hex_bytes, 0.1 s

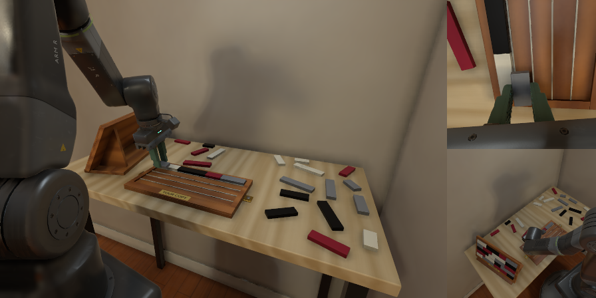R -198 295 641, 7 98 17, -39 19 -90, 23. Base. Camera 342, 0 37 93, 100 0 0

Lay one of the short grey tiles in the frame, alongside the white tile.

800800800800800800DF8800800800
